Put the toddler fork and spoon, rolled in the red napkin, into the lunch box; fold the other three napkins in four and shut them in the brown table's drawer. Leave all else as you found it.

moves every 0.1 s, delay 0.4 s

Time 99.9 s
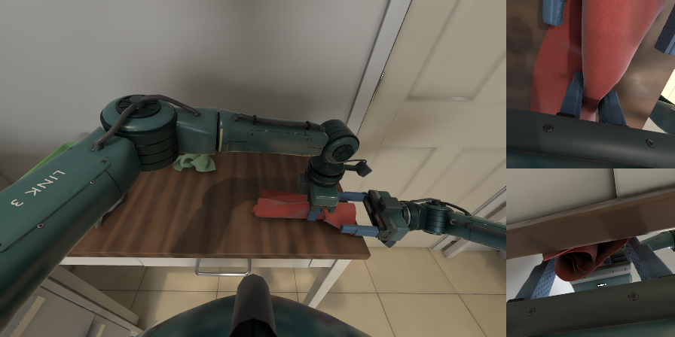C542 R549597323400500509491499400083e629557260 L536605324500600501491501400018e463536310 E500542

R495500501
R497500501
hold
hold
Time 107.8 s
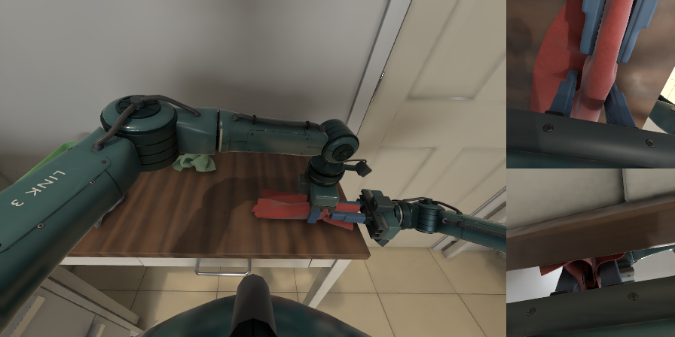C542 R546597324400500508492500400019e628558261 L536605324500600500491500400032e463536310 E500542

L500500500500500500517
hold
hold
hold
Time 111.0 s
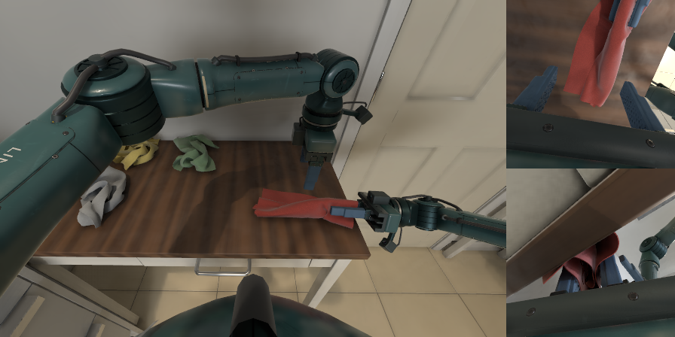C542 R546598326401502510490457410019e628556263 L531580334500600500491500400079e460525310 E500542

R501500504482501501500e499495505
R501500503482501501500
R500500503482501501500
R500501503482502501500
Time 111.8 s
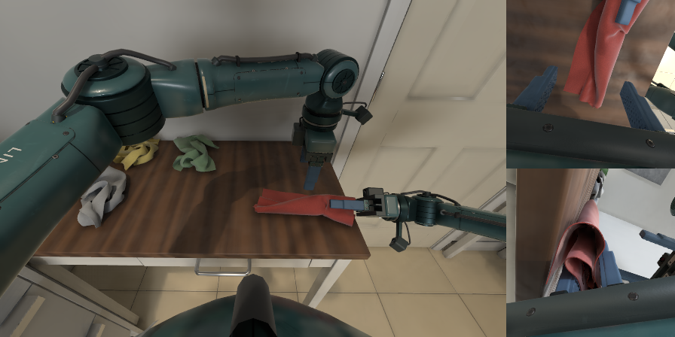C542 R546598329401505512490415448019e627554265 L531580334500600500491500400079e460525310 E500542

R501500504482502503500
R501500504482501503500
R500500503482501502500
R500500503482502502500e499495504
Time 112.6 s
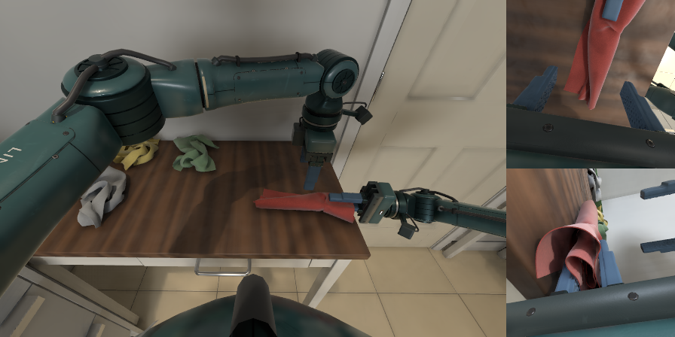C542 R547598332401505513495400501019e626553268 L531580334500600500491500400079e460525310 E500542

R501500503482502502500
R501500503482502503500
R501500504482501503500
R500500504482501503500
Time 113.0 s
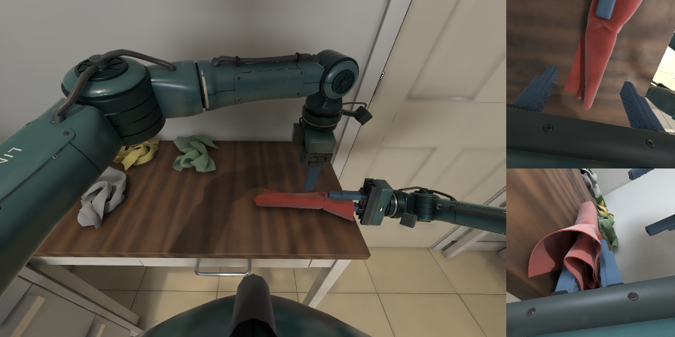C542 R547598333401505514499404528019e626552269 L531580334500600500491500400079e460525310 E500542

R500500503483502503500
R501500503483502503500e499496503
R501500503482501503500
R500500503482501502500
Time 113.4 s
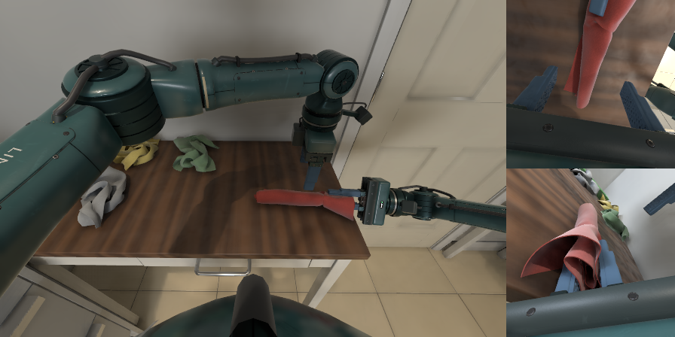C542 R548598335401505515503415553019e625551270 L531580334500600500491500400079e460525310 E500542

R500500503482502502500
R500499503482502503500
R501500503482501503500
R501500504483501503500
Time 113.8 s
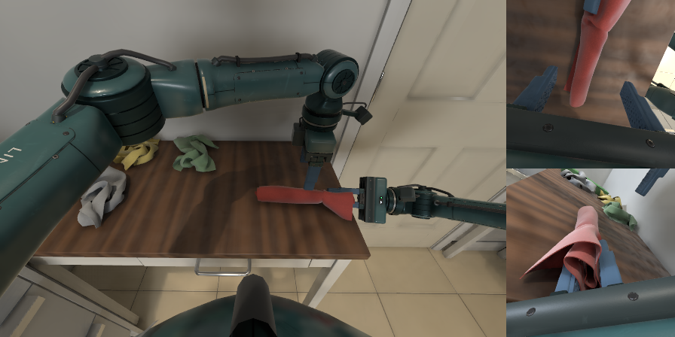C542 R548598336401505515508433574019e624550272 L531580334500600500491500400079e460525310 E500542

R500500504483502503500
R500500503482502503500e498495505
R501500503482501503500
R501499503482501504500
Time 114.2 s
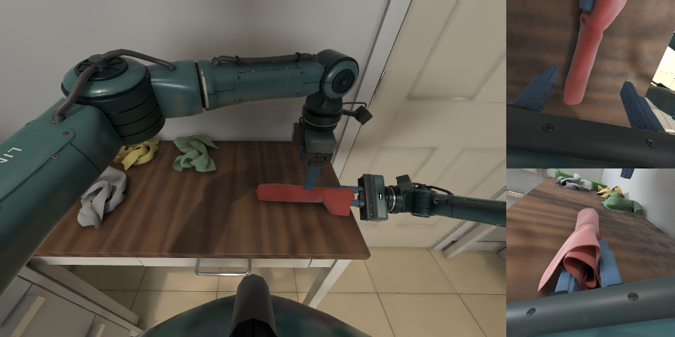C542 R548598338401506516512456589019e624549273 L531580334500600500491500400079e460525310 E500542

R501500503483502503500
R500500502487502502500
R500499501492501502500
R500500501496500501500
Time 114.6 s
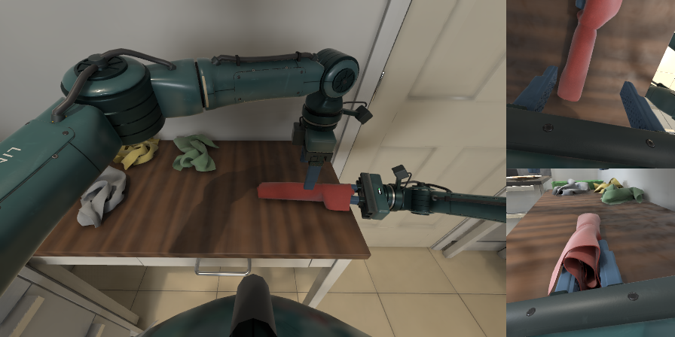C542 R548598339402505517516482597019e623548275 L531580334500600500491500400079e460525310 E500542

hold
hold
hold
hold
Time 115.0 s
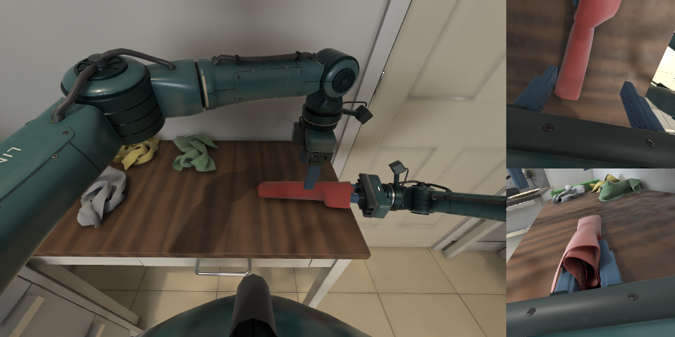C542 R549598340402505518518500598019e623547276 L531580334500600500491500400079e460525310 E500542

hold
hold
hold
hold
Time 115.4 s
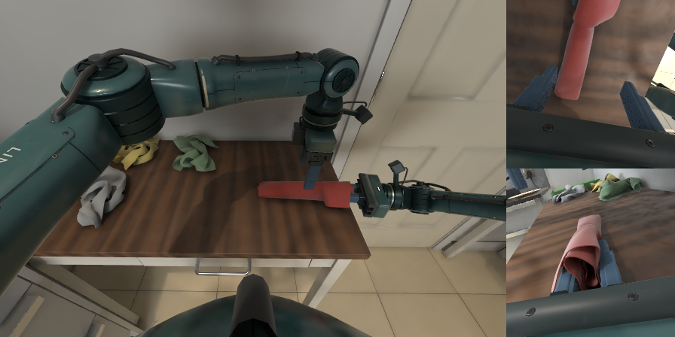C542 R548598340402505518518500598019e623547276 L531580334500600500491500400079e460525310 E500542

hold
hold
L503504502500501500500
L506509504500502500497
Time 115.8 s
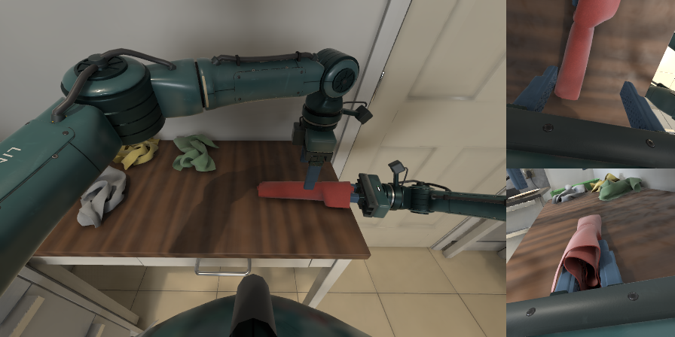C542 R548598340402505518518500598019e623547276 L531580334500600500491500400079e460525310 E500542

L508513506500502500500
L509515507500502500500
L511517508500503500500
L511518508500503500496
L509518506500503500500
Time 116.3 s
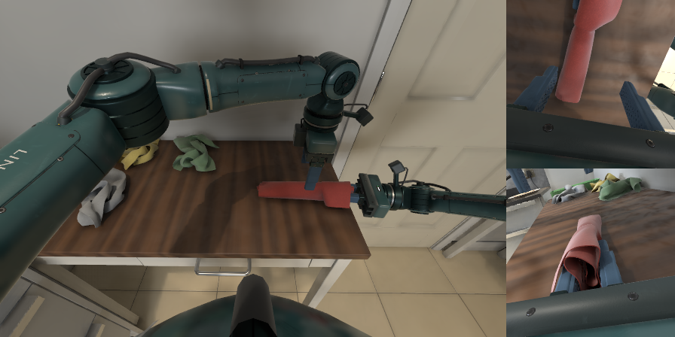C542 R548598340402505518518500598019e623547276 L532582335500600500489500401076e461526310 E500542

L506518505501503500500
L503519503
L501519501
L500520500e500507500
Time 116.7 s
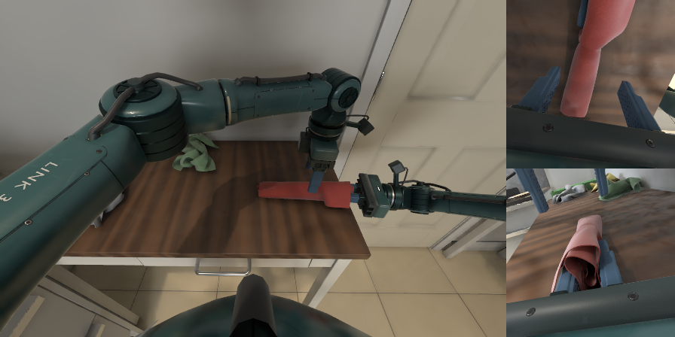C542 R548598340402505518518500598019e623547276 L537589338500600500486500401072e468531308 E500542

L500519501
L500516500
L500513500
L500506500
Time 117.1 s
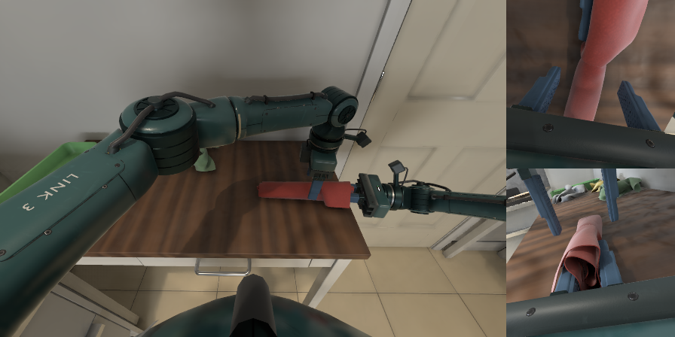C542 R548598340402505518518500598019e623547276 L538597340500600500483500401072e470536308 E500542

hold
hold
L500500500
hold
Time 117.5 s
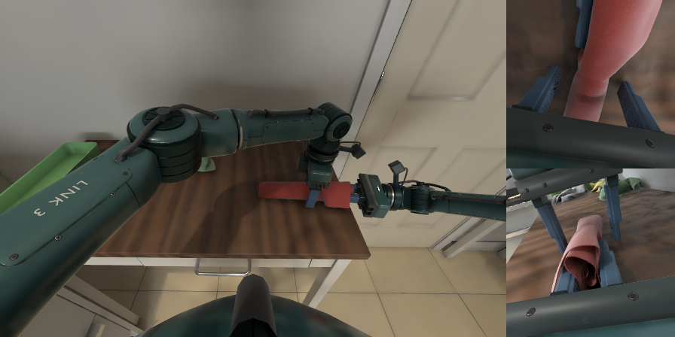C542 R548598340402505518518500598019e622547276 L538605340500600500483500401072e471540308 E500542

hold
L500500500500500500497
hold
L500500500500500500497
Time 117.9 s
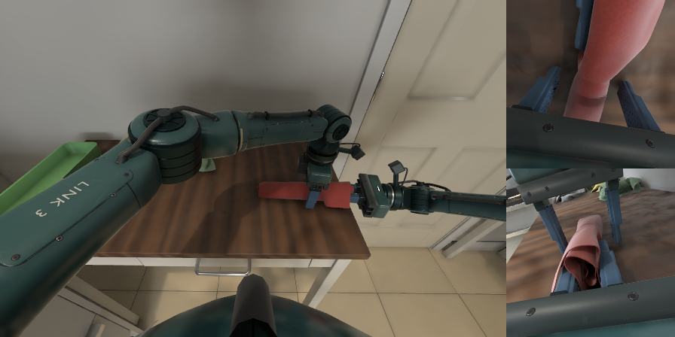C542 R548598340402505518518500598019e622547276 L538605340500600500483500401072e471540308 E500542

hold
L500500500500500500497
hold
L500500501500500500497
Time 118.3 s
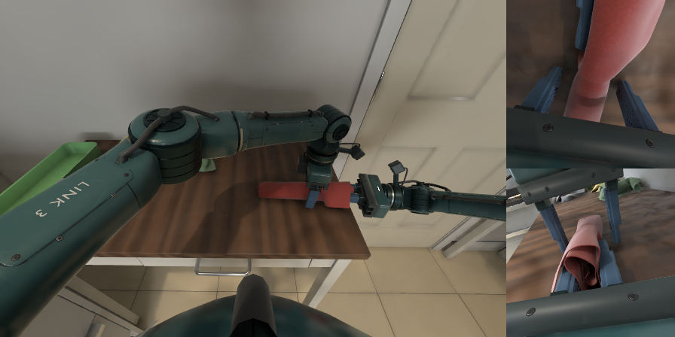C542 R548598340402505518518500598019e622547276 L538605340500600500483500401066e471540308 E500542

hold
L500500500500500500497
hold
hold
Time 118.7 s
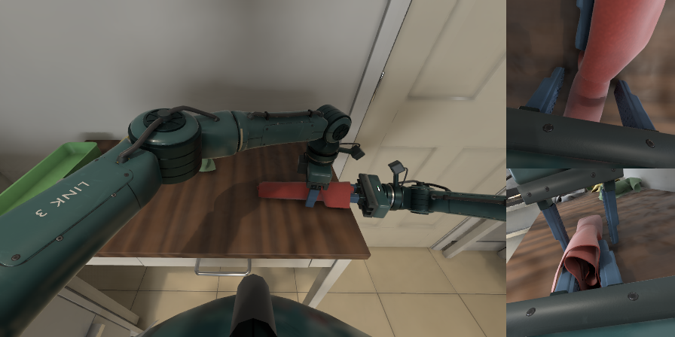C542 R548598340402505518518500598019e622547276 L538605340500600501483500401060e471540308 E500542

L500500500500500500497
L500500501
L500500501500500500497
hold
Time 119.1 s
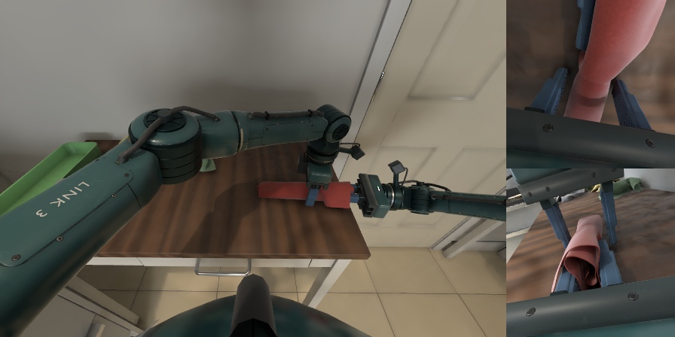C542 R548598340402505518518500598019e622547276 L538605340500600501483500401057e471540308 E500542

L500500500500500500497
hold
L500500500500500500497
hold
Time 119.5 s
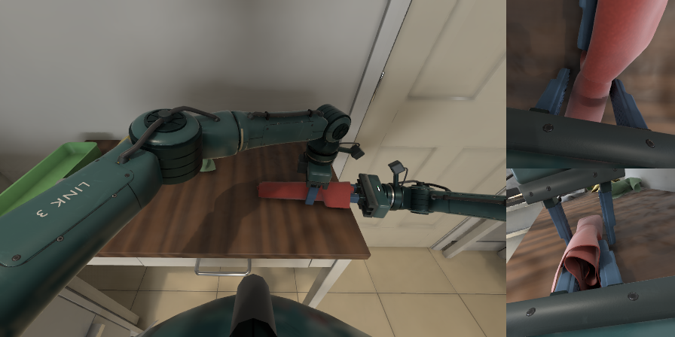C542 R548598340402505518518500598019e622547276 L538605340500600501483500401051e471540308 E500542

L500500501500500500497
hold
L500500500500500500497
hold
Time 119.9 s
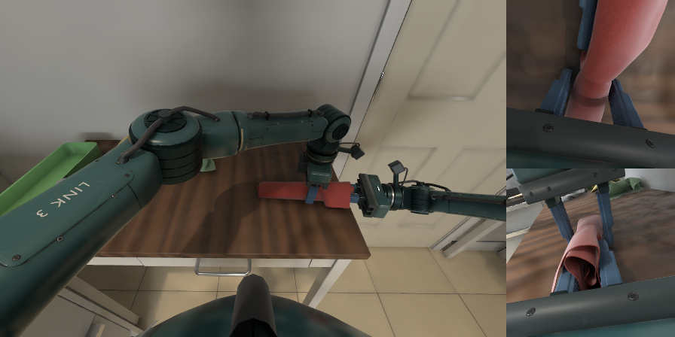C542 R548598340402505518518500598019e622547276 L538605340500600500483500401045e471540308 E500542

L500500500500500500497
hold
L500500500500500500497
hold
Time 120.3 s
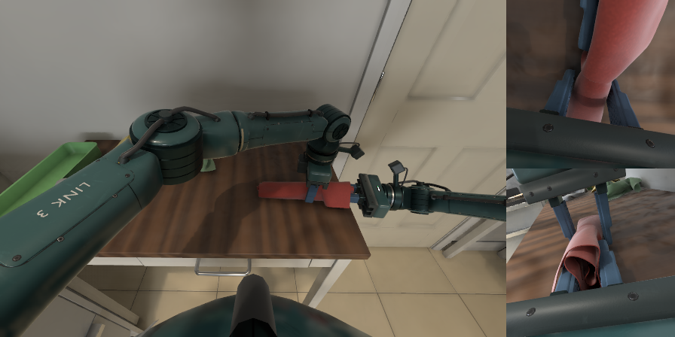C542 R548598340402505518518500598019e622547276 L538605340500600500483500401039e471540307 E500542

L500499500500500500497
hold
L500500501
hold
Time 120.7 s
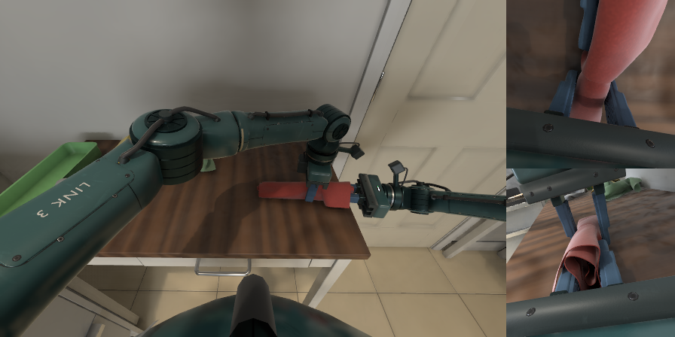C542 R548598340402505518518500598019e622547276 L538605340500600500483500401033e471540307 E500542

hold
hold
hold
hold
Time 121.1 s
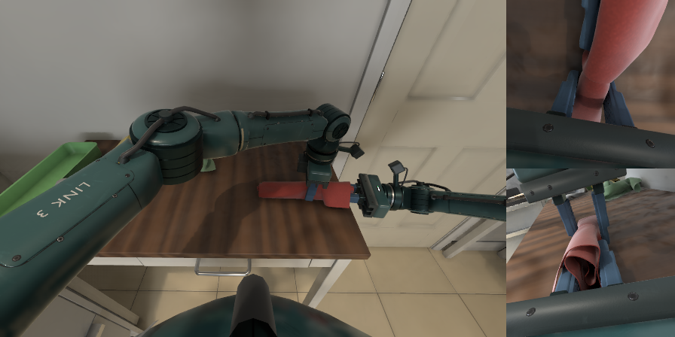C542 R548598340402505518518500598019e622547276 L538605341500600500483500401030e471540307 E500542

hold
hold
hold
hold
hold
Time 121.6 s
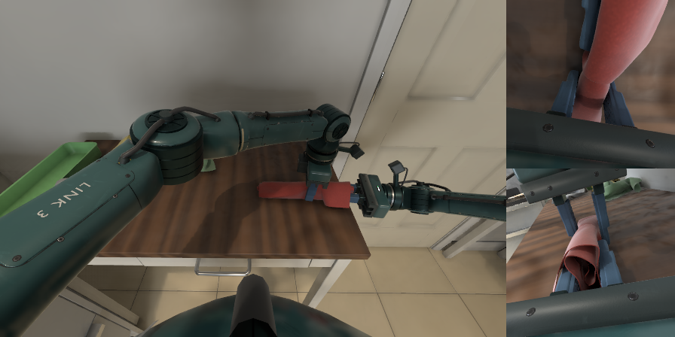C542 R548598340402505518518500598019e622547276 L538605341500600500483500401030e471540307 E500542

hold
hold
hold
hold
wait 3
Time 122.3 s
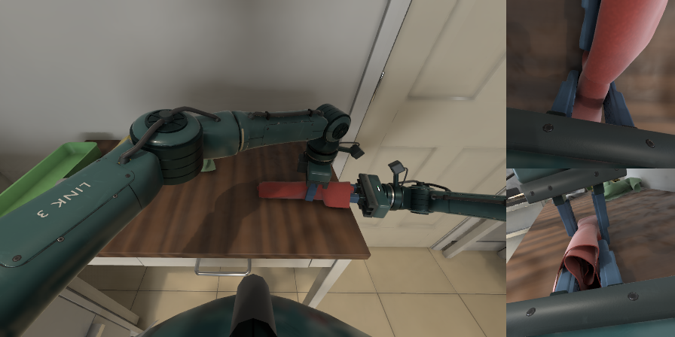C542 R548598340402505518518500598019e622547276 L538605341500600500483500401030e471540307 E500542

hold
hold
hold
hold
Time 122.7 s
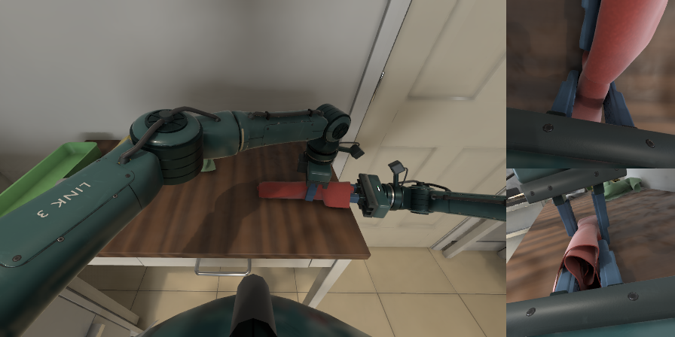C542 R548598340402505518518500598019e622547276 L538605341500600500483500401030e471540307 E500542

hold
hold
hold
hold
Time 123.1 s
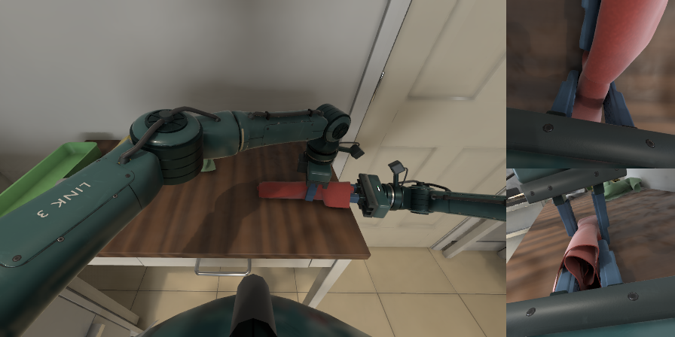C542 R548598340402505518518500598019e622547276 L538605341500600500483500401030e471540307 E500542

hold
hold
hold
hold
hold
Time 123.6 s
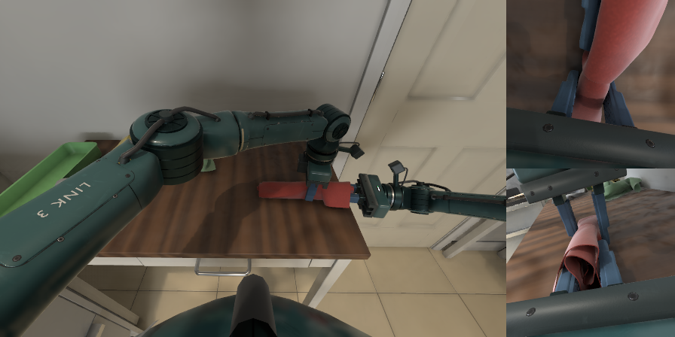C542 R548598340402505518518500598019e622547276 L538605341500600500483500401030e471540307 E500542

hold
hold
hold
hold
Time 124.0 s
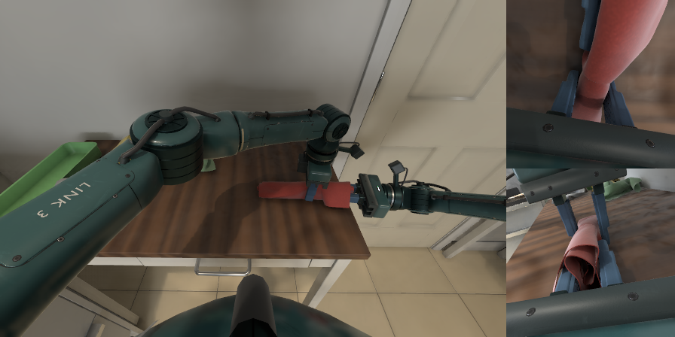C542 R548598340402505518518500598019e622547276 L538605341500600500483500401030e471540307 E500542

hold
hold
hold
hold
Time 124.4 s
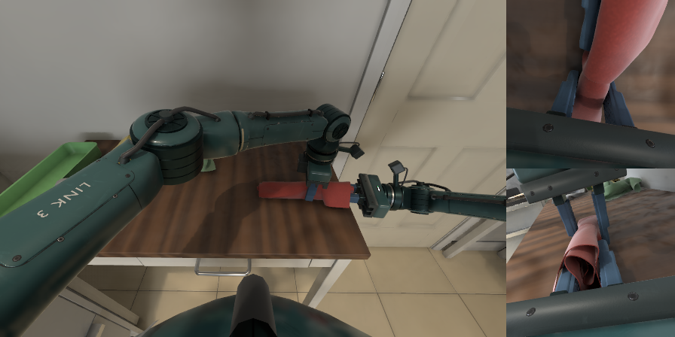C542 R548598340402505518518500598019e622547276 L538605341500600500483500401030e471540307 E500542

hold
hold
hold
hold
hold
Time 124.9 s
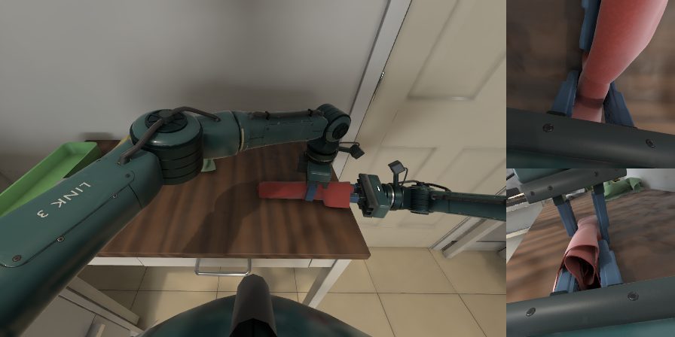C542 R548598340402505518518500598019e622547276 L538605341500600500483500401030e471540307 E500542

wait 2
L500500500500500500497
hold
L500500500500500500497
hold
L500500500500500500497
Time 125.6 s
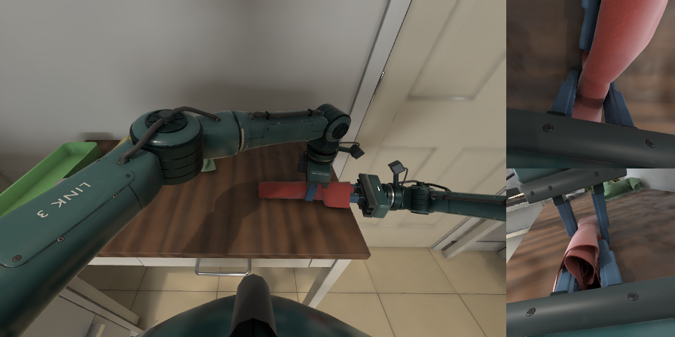C542 R548598340402505518518500598019e622547276 L538605341500600500483500401029e471540307 E500542

hold
L500500500500500500497
hold
L500500500500500500497
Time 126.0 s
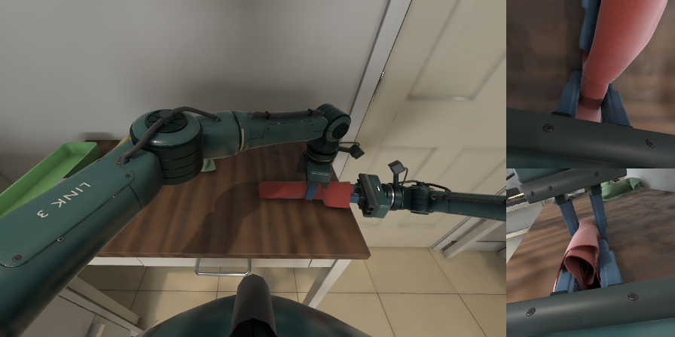C542 R548598340402505518518500598019e622547276 L538605341500600500483500401021e471540307 E500542

hold
L500500500500500500497
hold
hold
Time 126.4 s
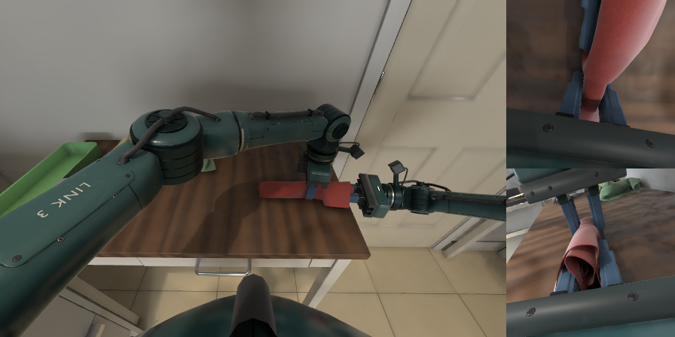C542 R549598340402505518518500598019e622547276 L538605341500600500483500401019e471540307 E500542

hold
hold
hold
hold
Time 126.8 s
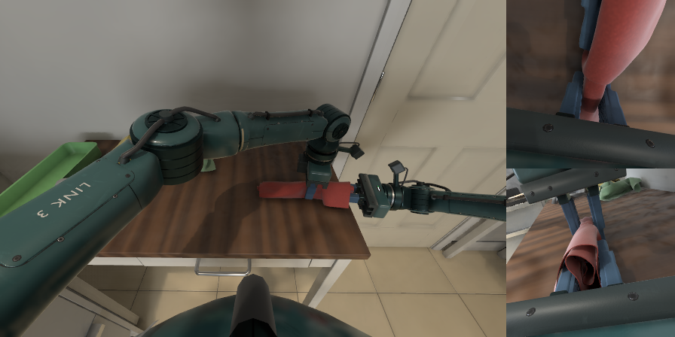C542 R549598340402505518518500598019e623547276 L538605341500600500483500401019e471540307 E500542

hold
hold
hold
R499500500500500500510 L500500500500500500494
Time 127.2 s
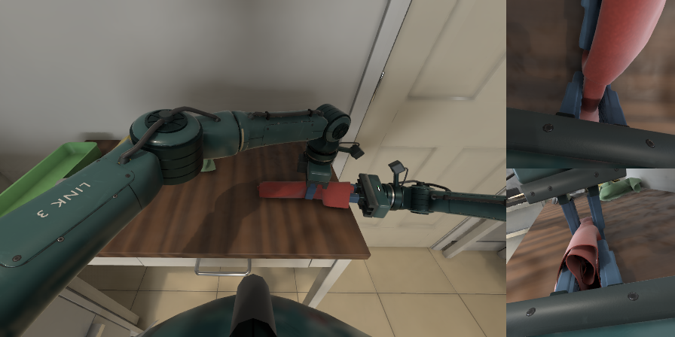C542 R549598340402505518518500598019e623547276 L538605341500600500483500401019e471540307 E500542

R499500500500500500508
hold
hold
hold
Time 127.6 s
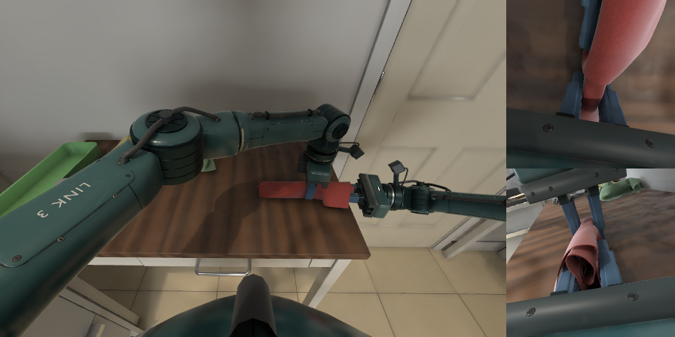C542 R549598340402505518518500598019e623547276 L538605341500600500483500401019e471540307 E500542

hold
hold
hold
hold
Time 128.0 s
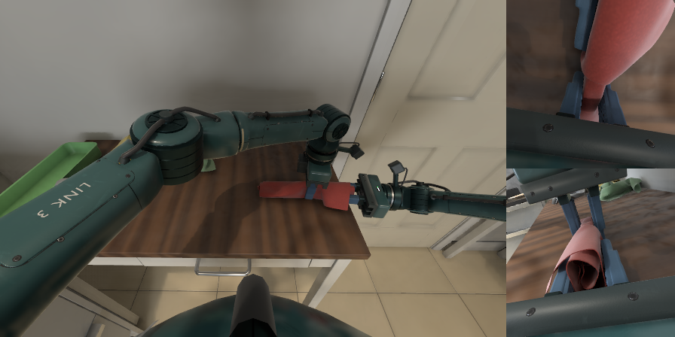C542 R548598340402505518518500598027e622547276 L538605341500600500483500401018e471540307 E500542

R502500499
R504500499
R507500499
R508500499
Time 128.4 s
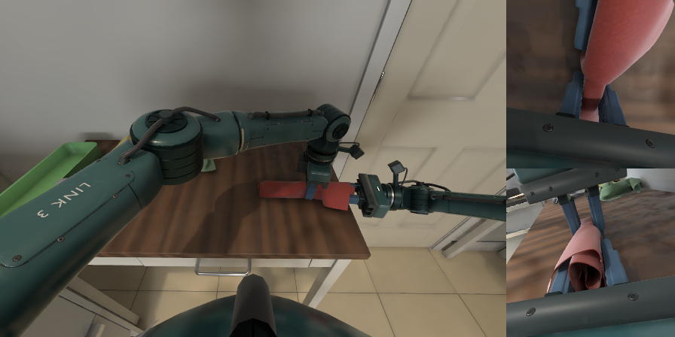C542 R548598340402505518518500598027e622547276 L538605341500600500483500401018e471540307 E500542

R510499498
R511499498e504503492
R512500498
R512500498
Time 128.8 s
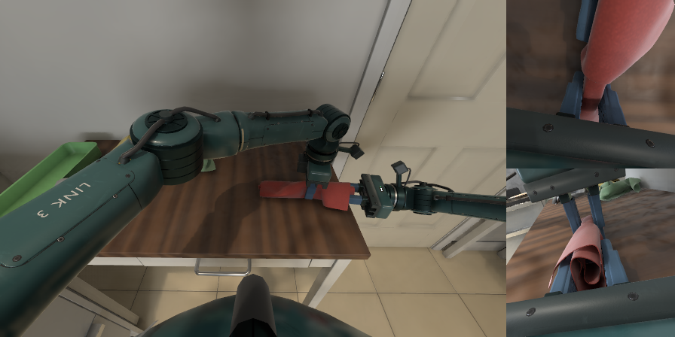C542 R551598340402505518518500598027e623547275 L538605341500600500483500401018e471540307 E500542

R514498497
R517498497
R519498497
R520497496
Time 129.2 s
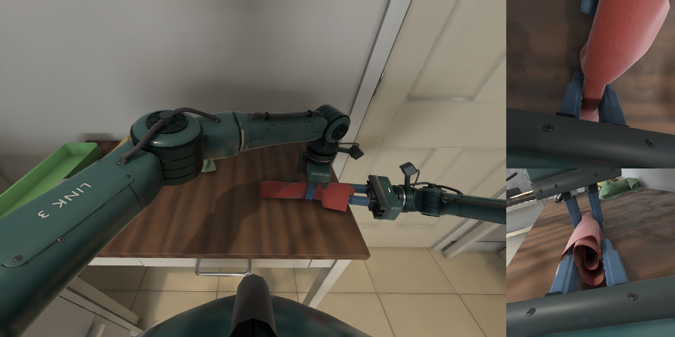C542 R555598339402505518518500598027e624548273 L538606341500600500483500401018e471540307 E500542

R521497496
R521497496
R518497497
R514498498
